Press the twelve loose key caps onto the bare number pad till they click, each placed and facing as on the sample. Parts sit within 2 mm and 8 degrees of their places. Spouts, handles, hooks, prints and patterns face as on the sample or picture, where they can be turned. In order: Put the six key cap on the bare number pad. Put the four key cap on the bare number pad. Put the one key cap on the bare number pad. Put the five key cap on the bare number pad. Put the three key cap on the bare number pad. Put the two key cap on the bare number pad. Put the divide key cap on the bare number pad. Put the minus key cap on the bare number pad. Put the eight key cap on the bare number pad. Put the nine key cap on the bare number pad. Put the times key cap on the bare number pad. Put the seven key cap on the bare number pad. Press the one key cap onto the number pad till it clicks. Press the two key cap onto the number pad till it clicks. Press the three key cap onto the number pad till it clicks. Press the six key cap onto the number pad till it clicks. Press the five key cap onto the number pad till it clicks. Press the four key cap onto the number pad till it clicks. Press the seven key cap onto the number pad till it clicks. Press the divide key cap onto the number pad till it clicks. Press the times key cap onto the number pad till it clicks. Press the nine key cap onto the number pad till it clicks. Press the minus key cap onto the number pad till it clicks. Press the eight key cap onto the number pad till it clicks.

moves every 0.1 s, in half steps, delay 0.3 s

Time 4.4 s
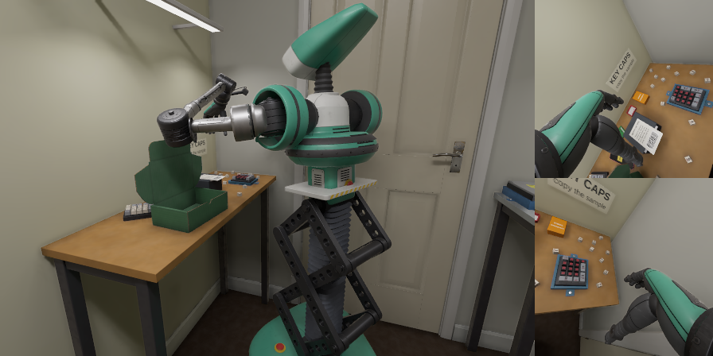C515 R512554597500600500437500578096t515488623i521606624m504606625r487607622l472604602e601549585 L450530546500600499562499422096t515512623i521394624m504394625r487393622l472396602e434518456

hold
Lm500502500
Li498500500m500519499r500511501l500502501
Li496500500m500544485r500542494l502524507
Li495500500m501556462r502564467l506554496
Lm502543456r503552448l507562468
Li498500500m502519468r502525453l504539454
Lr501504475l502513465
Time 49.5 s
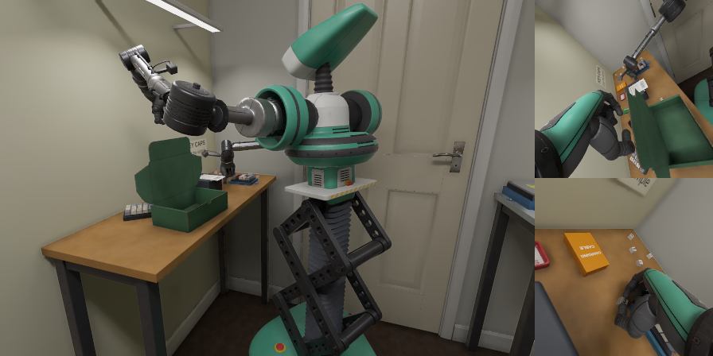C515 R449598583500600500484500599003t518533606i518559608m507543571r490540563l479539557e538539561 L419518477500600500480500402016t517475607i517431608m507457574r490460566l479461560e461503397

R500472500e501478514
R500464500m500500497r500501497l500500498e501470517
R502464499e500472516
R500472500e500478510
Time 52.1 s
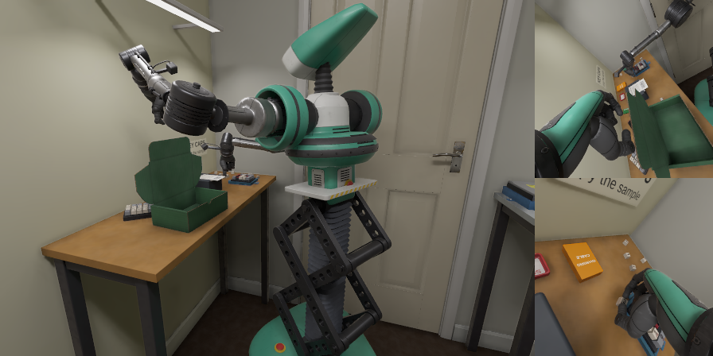C515 R449589583500600500484500599004t518533607i518558608m507545563r490543556l478542551e539547555 L419518477500600500480500402016t517475607i517431608m507457574r490460566l479461560e461503397

R561464520498434501500e604508601
R577480525497424500500e621520587
R587494527499422498500e630530567
R585502528500422500500
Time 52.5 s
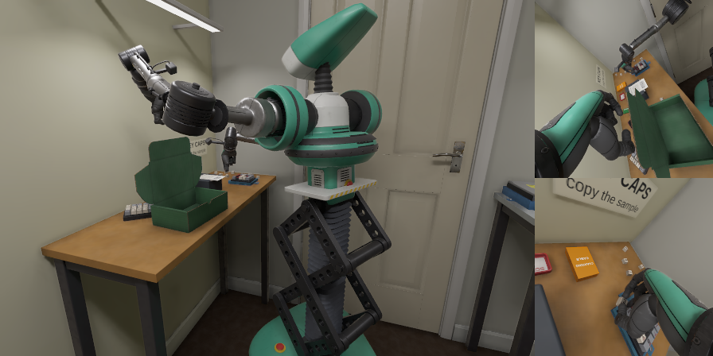C515 R453581585500600501463499593004t518533607i518558608m507545563r490543556l478542551e551546570 L419518477500600500480500402016t517475607i517431608m507457574r490460566l479461560e461503397

R574516524500426500500
R561526520500434500500
R540532514498448501500
R520528509498464501500
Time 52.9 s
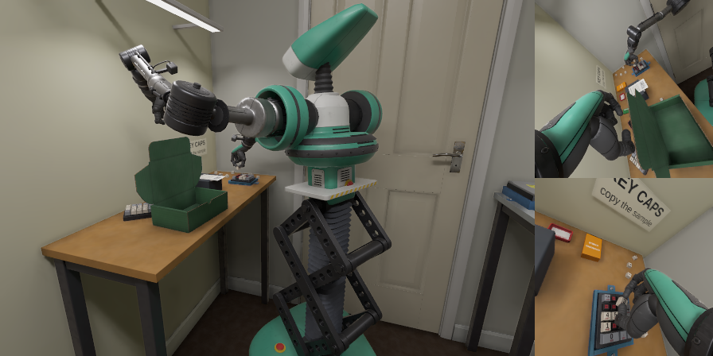C515 R470581590500600501421500562004t518533607i518558608m507545563r490543556l478542551e575551581 L419518477500600500480500402016t517475607i517431608m507457574r490460566l479461560e461503397

R507518502
hold
hold
hold
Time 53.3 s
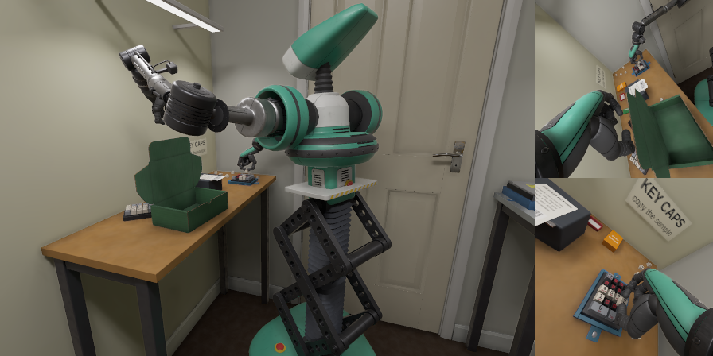C515 R477586593500600500406500533004t518533607i518558608m507545563r490543556l478542551e584551583 L419518477500600500480500402016t517475607i517431608m507457574r490460566l479461560e461503397

hold
R502504499500494500500
R500510497500490500500
R500514497
R499514498t499505496
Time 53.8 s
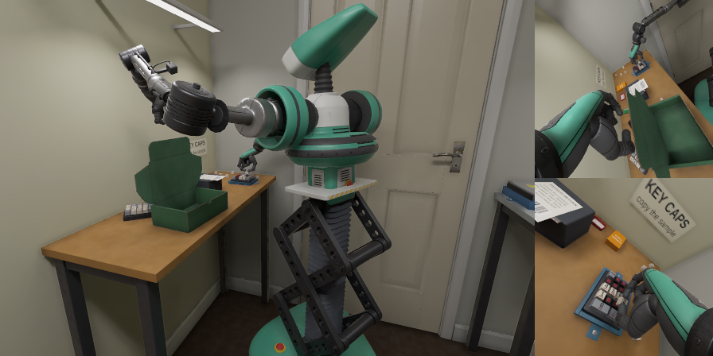C515 R477587592500600500405500532004t518533607i518558608m507545563r490543556l478542551e584551583 L419518477499600500480500402016t517475607i517431608m507457574r490460566l479461560e461503397

R500514500
R500512500
R500508500
Rt500504498i501495498
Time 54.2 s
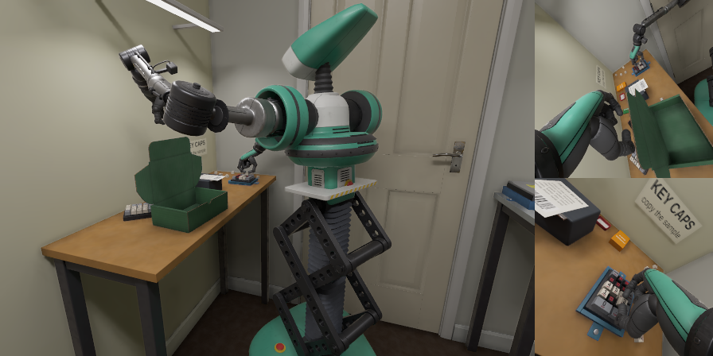C515 R477589592500600500404500528004t517533607i518558608m507545563r490543556l478542551e584552583 L419518477500600500480500402016t517475607i517431608m507457574r490460566l479461560e461503397

Rt500501499i500498499
Rt500499500i500501500
Rt500498500
Rt500497501i500502500
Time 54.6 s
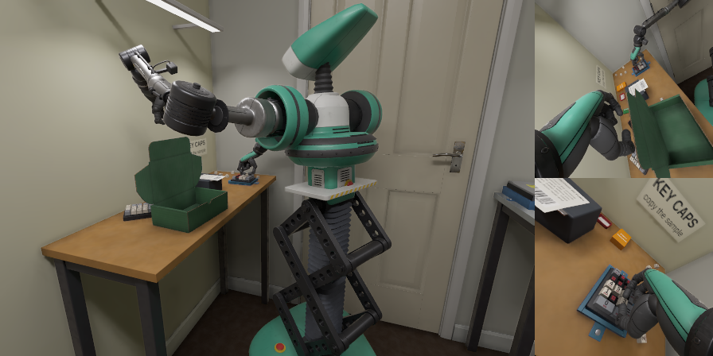C515 R477591592500600500404500528004t517533607i518559608m507545563r490543556l478542551e584552582 L419518477500600500480500402016t517475607i517431608m507457574r490460566l479461560e461503397

Rt500496500i499505500m500499503r500499502l500499501
Rt500499500m500499506r500497503l501497503
Rt501500499r500498506l500499504
Rm500500506r500499504l500499503
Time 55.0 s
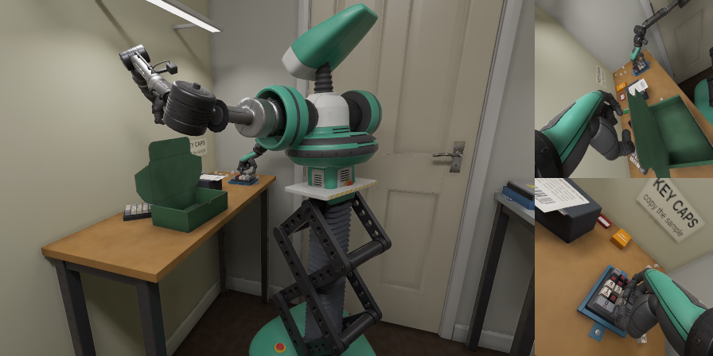C515 R477591592500600500404500528007t517531607i518560608m507545563r490543556l478542551e584552582 L419518477500600500480500402016t517475607i517431608m507457574r490460566l479461560e461503397

Rm500500506r500500503l500501504
Ri500500499m500499505r500500502l501499505
Rr500500502
Rr500500502
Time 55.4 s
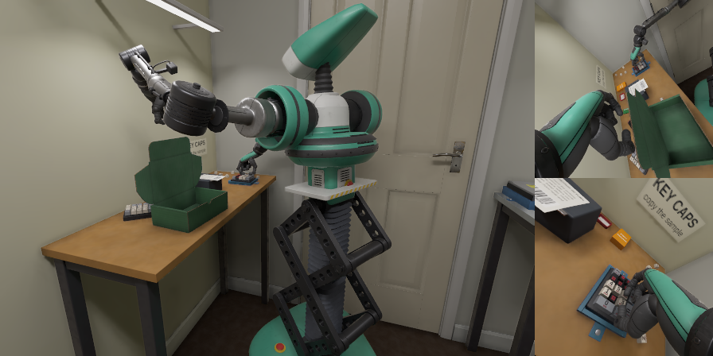C515 R477591592500600500404500528009t518530606i517564608m507544570r490541561l478540555e584552582 L419518477500600500480500402016t517475607i517431608m507457574r490460566l479461560e461503397

Rr500500502
R500496500t499495501i499505500r500500502
R500490500r500500502
R500482500t499496500
R502478499
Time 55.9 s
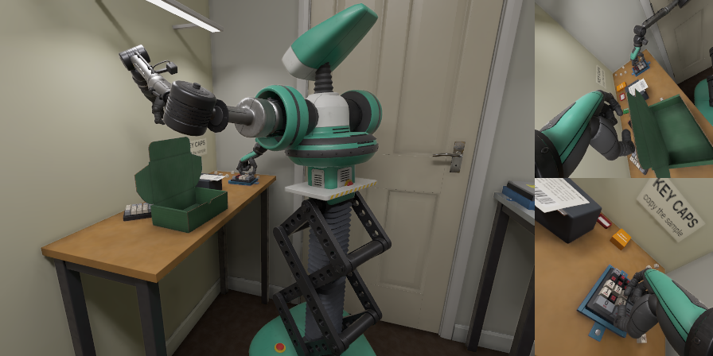C515 R477591592500600500404500528009t518530606i518564607m507543574r490540564l479539559e584552582 L419518477500600500480500402016t517475607i517431608m507457574r490460566l479461560e461503397

R502478499
R500486500
R500492500
hold
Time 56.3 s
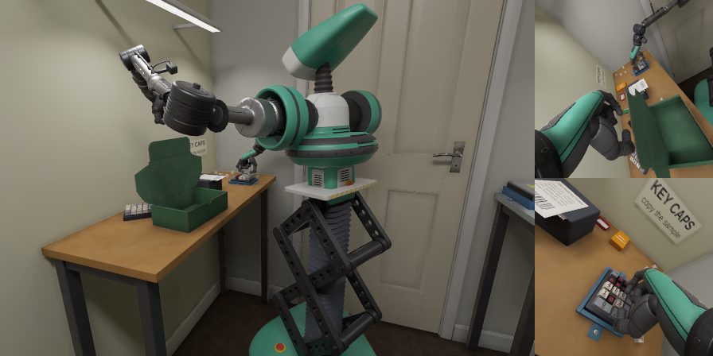C515 R477587592500600500404500528016t517525606i517569608m507543574r490540566l479539559e584551583 L419518477500600500480500402016t517475607i517431608m507457574r490460566l479461560e461503397

hold
hold
Re496508493
Re490532475
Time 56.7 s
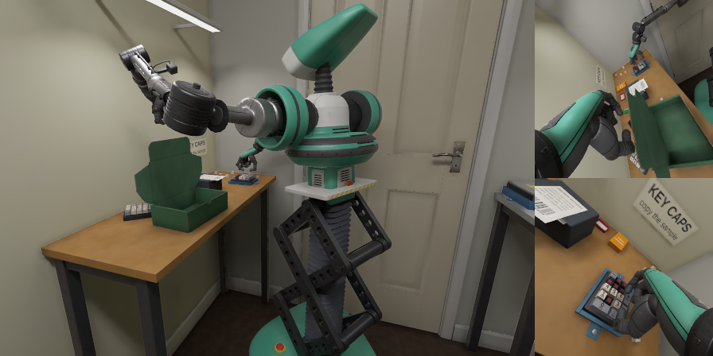C515 R477586592500600500404500528016t517525606i517569608m507543574r490540566l479539559e584551583 L419518477500600500480500402016t517475607i517431608m507457574r490460566l479461560e461503397

Re482554456
Re476562445
Re470558439
Re467552434
Re463546432
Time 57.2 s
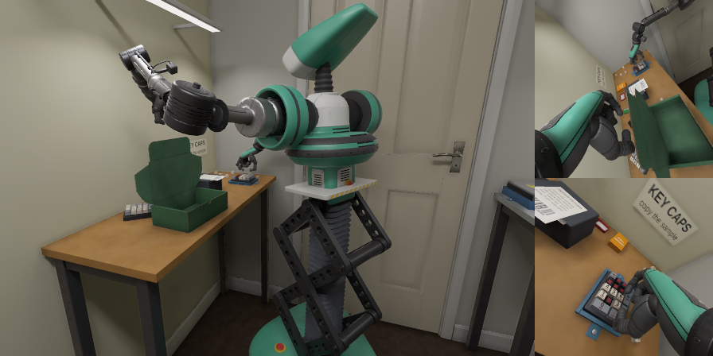C515 R477586592500600500404500528016t517525606i517569608m507543574r490540566l479539559e581560576 L419518477500600500480500402016t517475607i517431608m507457574r490460566l479461560e461503397

Re460540429
R502502499e457534429
Re468520449
hold
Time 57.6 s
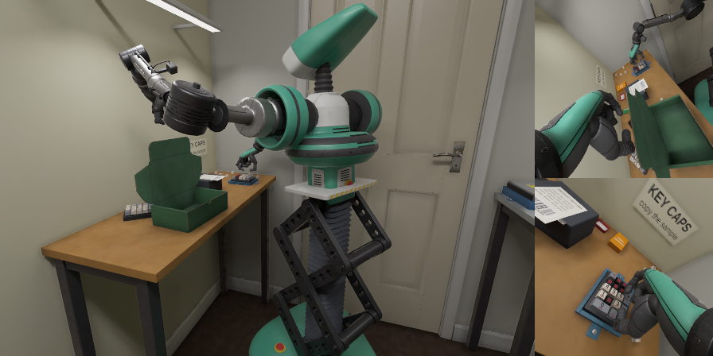C515 R477586592499600500404499528016t517525606i517569608m507543574r490540566l479539559e574569562 L419518477499600500480500402016t517475607i517431608m507457574r490460566l479461560e461503397

hold
hold
R507500512500502500500e510496515
R516498526499504498500e524490532
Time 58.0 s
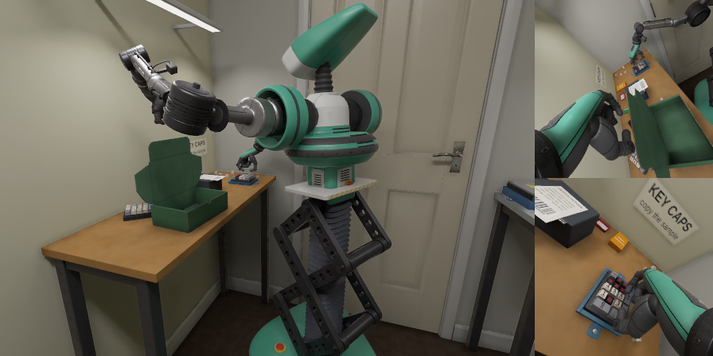C515 R477586592500600500404500528016t517525606i517569608m507543574r490540566l479539559e571572556 L419518477500600500480500402016t517475607i517431608m507457574r490460566l479461560e461503397

R533498550499510498500e542482551
R548500571500514500500e548484546
R559512584500518500500
R555522579498518501500
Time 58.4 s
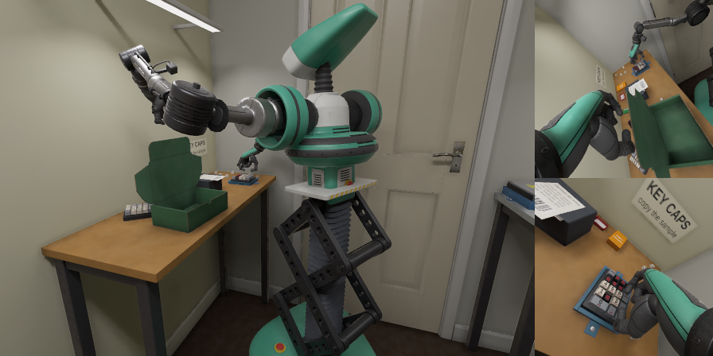C515 R479586595500600500405500530016t517525606i517569608m507543574r490540566l479539559e575570561 L419518477500600500480500402016t517475607i517431608m507457574r490460566l479461560e461503397

R537530555500514500500
R520530528500508500500
R506520508500504500500
hold
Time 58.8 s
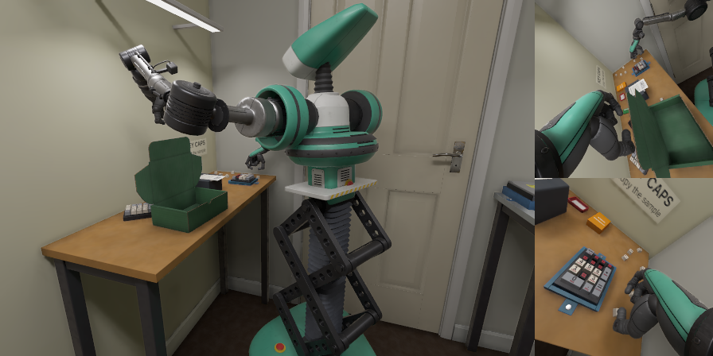C515 R490589611500600499409500541016t517525606i517569608m507543574r490540566l479539559e582569566 L419518477500600500480500402016t517475607i517431608m507457574r490460566l479461560e461503397

hold
hold
R496508493
R494516487502498499500
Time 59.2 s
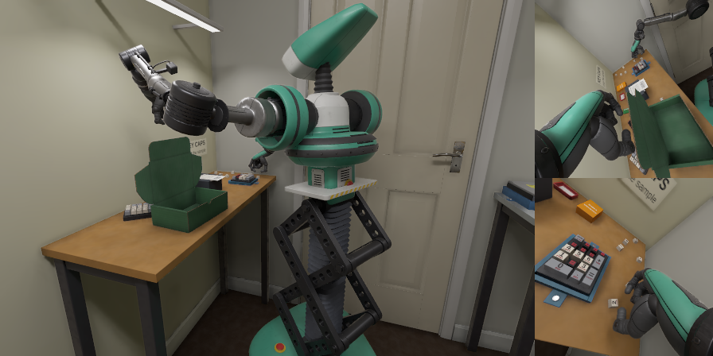C515 R491592613500600499410500544016t517525606i517569608m507543574r490540566l479539559e583570565 L419518477500600500480500402016t517475607i517431608m507457574r490460566l479461560e461503397

R495522488t500501500i500499500
R498524494t501503500i501497500
R500520497t500502500i500498500
R500514497t501504499i501496499m500500498r500500498l500501498
Rt500503500i500496500m500500501r500500501l501500500
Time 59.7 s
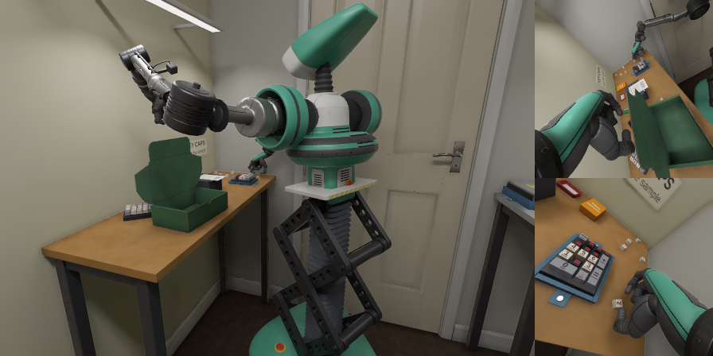C515 R490595611500600500410500543015t517525606i517569608m507543574r490540566l479539559e583571564 L419518477500600500480500402016t517475607i517431608m507457574r490460566l479461560e461503397

R500502500i500495500r500500501l500500501
Rt500502501i500496501
Rt500502500i500495500
Rt500503500i500495500
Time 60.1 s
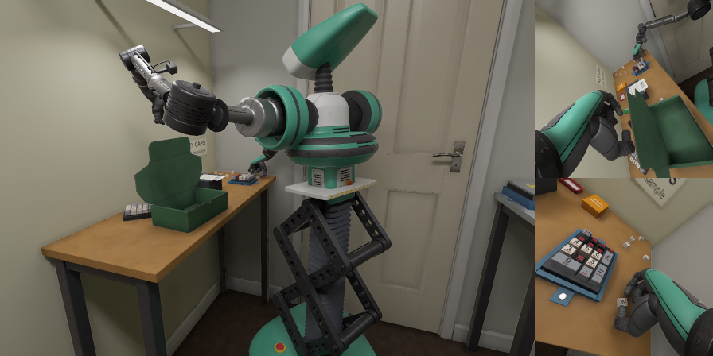C515 R490598611501600500410500543009t517529606i518564607m507543573r490540565l479539559e584571563 L419518477500600500480500402016t517475607i517431608m507457574r490460566l479461560e461503397

Rt500503500i500495500
Rt500503500i500495500
Rt500500499i500498499m500500499r500500499l500500499
Rt501503498i501496497m500500498r500500498l500500498
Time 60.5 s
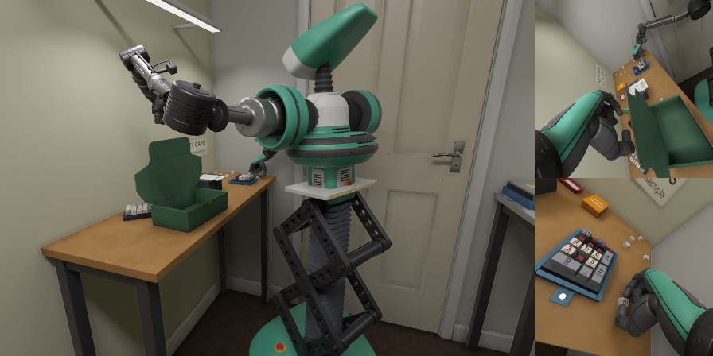C515 R490598611500600500410500543004t517532607i518559608m507543575r490540566l478539560e584571563 L419518477500600500480500402016t517475607i517431608m507457574r490460566l479461560e461503397

Rt501505496i501494495m500500497r500500497l501500497
Ri501495496m500500497r500500497
Rt500506497i502493496m500500497r500500497l501501497
Rm500500497r500500497
